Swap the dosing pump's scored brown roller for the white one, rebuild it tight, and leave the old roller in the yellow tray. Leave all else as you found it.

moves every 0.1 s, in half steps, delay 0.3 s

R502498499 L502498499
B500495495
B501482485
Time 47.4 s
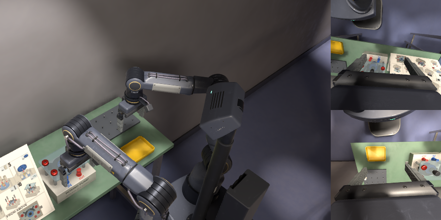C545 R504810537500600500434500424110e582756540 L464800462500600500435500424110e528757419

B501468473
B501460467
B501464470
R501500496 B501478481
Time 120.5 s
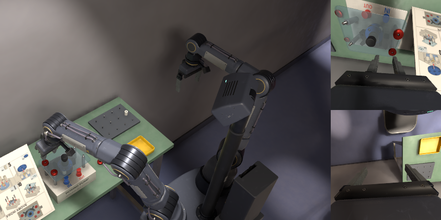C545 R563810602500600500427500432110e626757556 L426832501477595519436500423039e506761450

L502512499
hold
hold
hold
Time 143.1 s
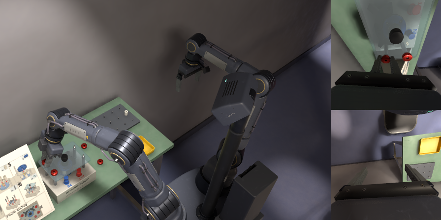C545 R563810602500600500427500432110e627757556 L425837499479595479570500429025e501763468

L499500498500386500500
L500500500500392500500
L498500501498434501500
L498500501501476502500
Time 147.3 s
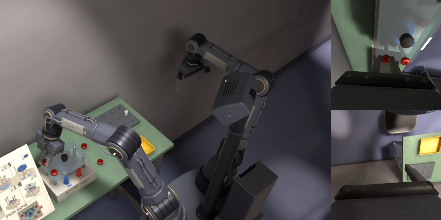C545 R563810602500600500427500432110e627757556 L425837499487595472589500455025e497765476

L498498501498432501500
hold
L498500501501498502500
hold
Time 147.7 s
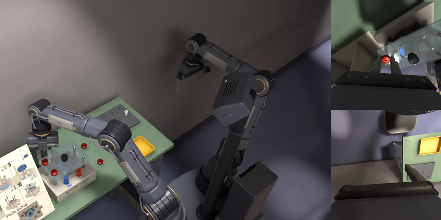C545 R563810602500600500427500432110e627757556 L426837499512595471594499534025e490772485

L498500501501502502510
L498500501501502502508
hold
hold
L500498500503508501500
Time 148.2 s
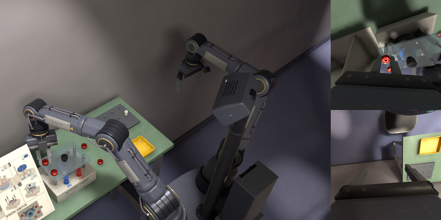C545 R563810602500600500427500432110e627757556 L426837499513595470593499538025e490772485

L502498499503548501500
L502498499501592502500
L504498499501614502500
L502498499500616500500
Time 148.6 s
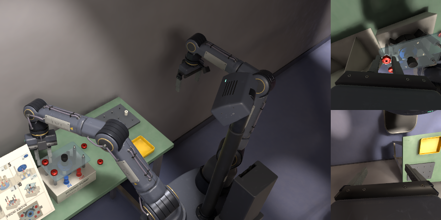C545 R563810602500600500427500432110e627757556 L425837499508595470597500524033e491771484

L502498499500616500500
L502498499500616500500
L501498497500616500500
L501498497502616499500
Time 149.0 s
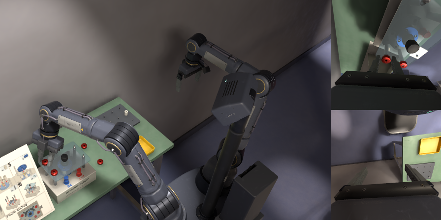C545 R563810602500600500427500432110e627757556 L425837499482595475581500441033e500763472

L502498499502610499500
L502498499500608500500
L502498499500604500500
L502498499500604500500e495506466
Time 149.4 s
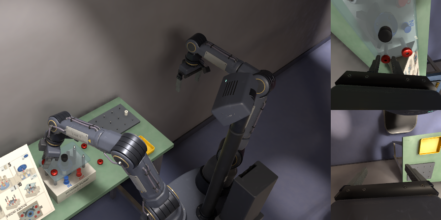C545 R563810602500600500427500432110e626757556 L425837499470595498507500400033e506760458

L502496499501578502468
L501498497501538502500
hold
hold
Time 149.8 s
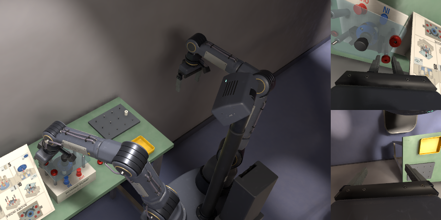C545 R563810602500600500427500432110e626757556 L425837499475595518441500420033e506761452

hold
hold
L499498498500476500500
L499500498499436498500
L499500496499408498500e502496525
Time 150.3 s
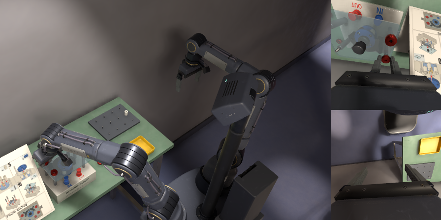C545 R563810602500600500427500432110e626757556 L425837499476595520437500423025e506761452

L499500498500396500500
L501500497500394500500
L501500497500388500500
L501500497500386500500
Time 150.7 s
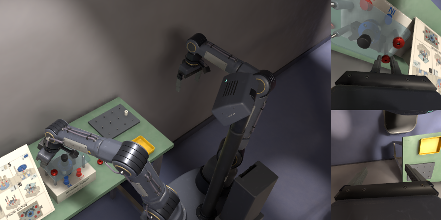C545 R563810602500600500427500432110e626757556 L425837499470595505482500402025e506760456

L499500498500384500500
L499500498500382500500
L499500498498384501500
L499500498498384501500
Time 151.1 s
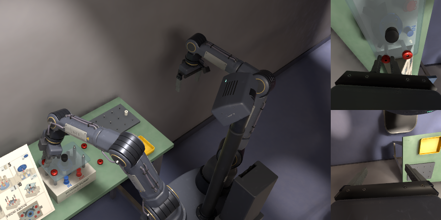C545 R563810602500600500427500432110e626757556 L425837499476595481562500421025e501763468

L499500498498386501500
L499500498498394501500
L497500499498434501500
L497500499499478503500
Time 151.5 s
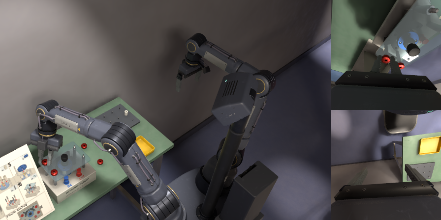C545 R563810602500600500427500432110e627757556 L426837499500595470600499498025e492769481

hold
hold
L497500499501500502510
L497500499501500502507
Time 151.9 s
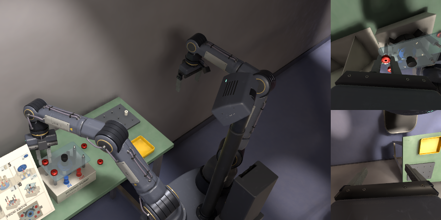C545 R563810602500600500427500432110e627757556 L426837499512595471593499537025e489772484

hold
hold
L502498499500508500500
L504498499500548500500
L504498499501592502500
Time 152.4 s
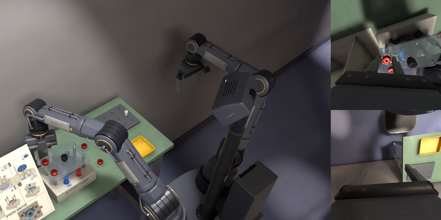C545 R563810602500600500427500432110e627757556 L425837499512595471593500537032e489772484

L504496499501614502500
L501498497500614500500
L500498500500614500500
L500498500500616500500
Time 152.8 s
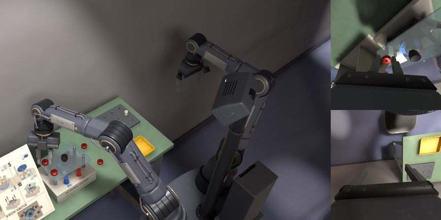C545 R563810602500600500427500432110e627757556 L425837499494595470598500480032e496767478

L502498499500618500500
L502498499502614499500
L501498497502612499500
L501498497500608500500
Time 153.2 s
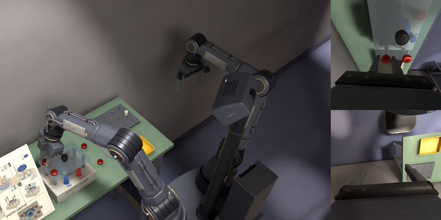C545 R563810602500600500427500432110e627757556 L425837499475595482557500418032e502762468

L502498499500602500500
L502498499500602500500e495506468
L502498499501578502468
L501498497501538502500
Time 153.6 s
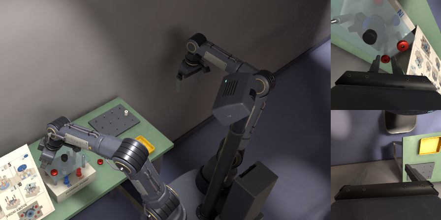C545 R563810602500600500427500432110e627757556 L425837499470595507477500403032e507760456

hold
hold
hold
hold
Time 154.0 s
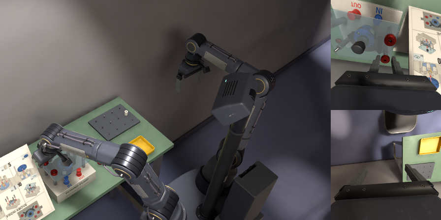C545 R563810602500600500427500432110e626757556 L425837499476595520436500423025e506761451

L501500496500476500500
L501500496499436498500e506496517
L501500496499406498500
L501500497500396500500
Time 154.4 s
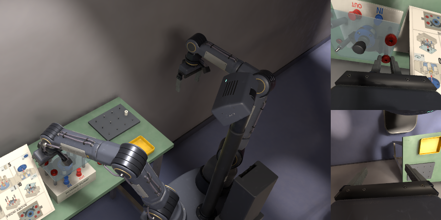C545 R563810602500600500427500432110e627757556 L425837499476595519438500421025e506761451

L501500497500396500500e488500544
L501500497499392498500
L501500497499388498500
L501500497500384500500
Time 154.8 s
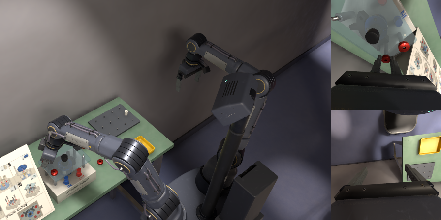C545 R563810602500600500427500432110e627757556 L425837499469595496513500401025e506760459

L501500497500384500500
L499500498500386500500
L499500498498386501500
L499500498498386501500
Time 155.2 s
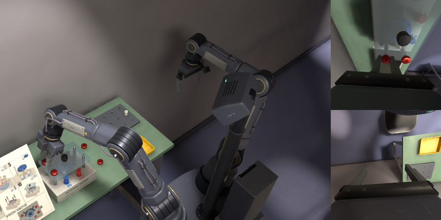C545 R563810602500600500427500432110e627757556 L425837499484595474584500446025e499764473

L500500500498392501500
L498500501501436502500
L498500501501478502500
hold
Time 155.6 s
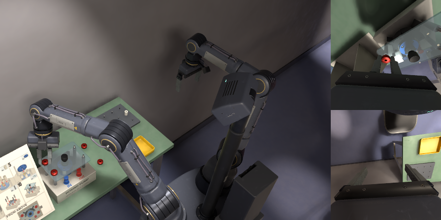C545 R563810602500600500427500432110e627757556 L426837499509595470596499528025e491771484

hold
L498500501501500502510
L498500501501500502508
hold
hold
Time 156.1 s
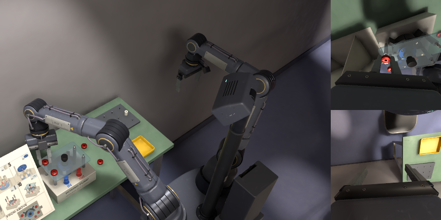C545 R563810602500600500427500432110e627757556 L426837499512595471593499538025e490772485

L499500498501510502500
L501498497500550500500
L502498499502592499500
L504498499503612501500
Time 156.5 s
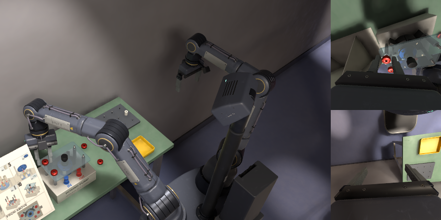C545 R563810602500600500427500432110e627757556 L425837499512595471593500537033e490772485

L504498499501614502500
L502498499500616500500
L500498500500616500500
L499498498500614500500
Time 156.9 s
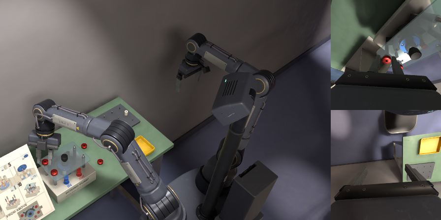C545 R563810602500600500427500432110e627757556 L425837499491595471595500470033e498765476

L502498499500612500500
L502498499500612500500
L502498499500608500500
L501498497500604500500
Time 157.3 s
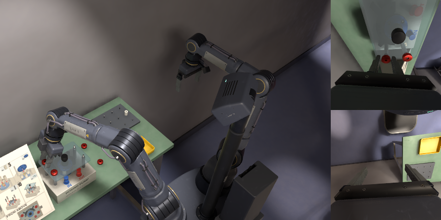C545 R563810602500600500427500432110e627757556 L425837499472595488538499407033e505760462

L502498499500600500500e495506466
L502498499500578500468
L501498497500540500500
hold
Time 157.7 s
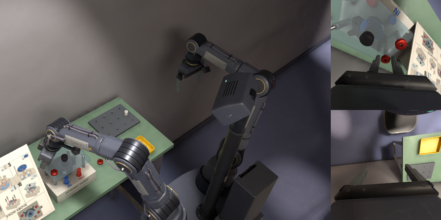C545 R563810602500600500427500432110e626757556 L425837499472595512460499408033e507760453

hold
L501498497
hold
L501498496500476500500
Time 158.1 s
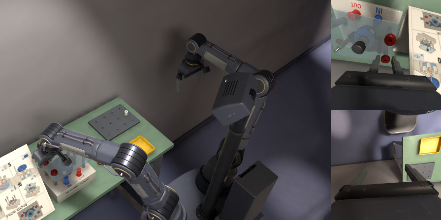C545 R563810602500600500427500432110e626757556 L425837499476595519436500423025e506761452

L501498496500436500500
L501498496500406500500e506496523
L501498496500398500500
L501496497500396500500
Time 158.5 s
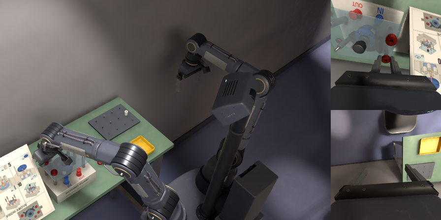C545 R563810602500600500427500432110e627757556 L425837499474595516448500415025e507761453

L501496497500388500500
L501496497500386500500
L501496497500386500500
L501494497500384500500
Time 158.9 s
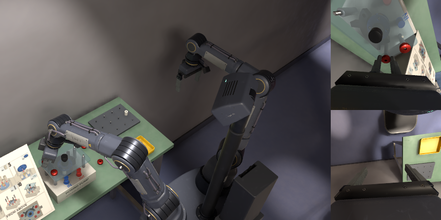C545 R563810602500600500427500432110e627757556 L425837499470595493523500403025e504761461

L499494498498384501500
L500498500498382501500
L500500500500386500500
L500500500501392502500
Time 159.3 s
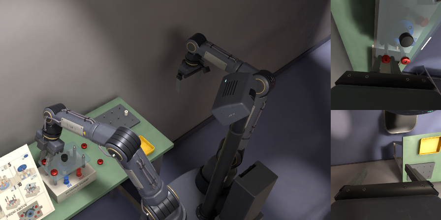C545 R563810602500600500427500432110e627757556 L425836499487595473589500455024e497765475

L500500500501432502500
hold
L500500500501498502500
hold
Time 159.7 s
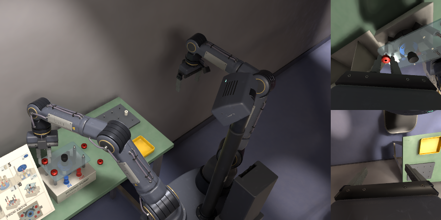C545 R563810602500600500427500432110e627757556 L425836499511595470594499534024e490772484

L498498501
L498488501
L501476504503506501500
L517466519503528501500
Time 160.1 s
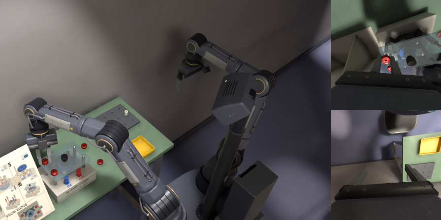C545 R563810602500600500427500432110e627757556 L425836499512595470593500538024e490772484

L536464538502554499500
L555474562500578500500
L568488580500592500500
L575496589500598500500
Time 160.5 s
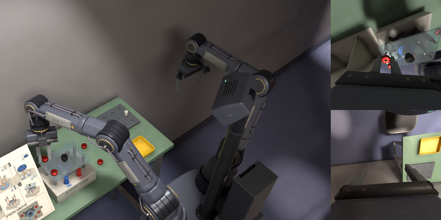C545 R563810602500600500427500432110e627757556 L427831502507595470597500524024e494769483

L577498588500598500500
L577498590502600499500
L577502590501602497500
L570524580499598498500
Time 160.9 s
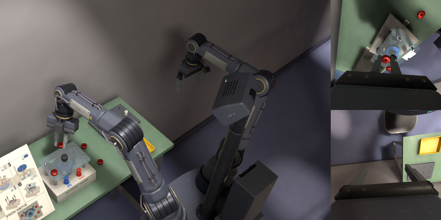C545 R563810602500600500427500432110e627757556 L442828519486595472590500456024e505762479

L559550568502598499500
L539578546502598499500
L520602521502598499500
L506614506502600499500
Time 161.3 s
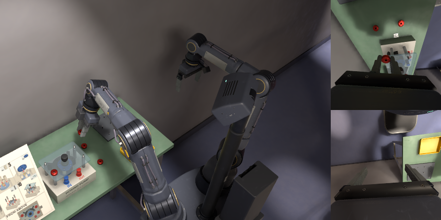C545 R563810602500600500427500432110e626757556 L458832538471595489534499406024e509760475

L502610499502594499500e459516486
L501590496502578499500e458518493
L498572494502560499500
L499550496500534500500
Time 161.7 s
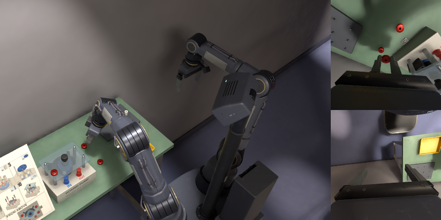C545 R563810602500600500427500432110e626757556 L462852543471595509468499405024e506761473

L501532497
L501514497
hold
hold
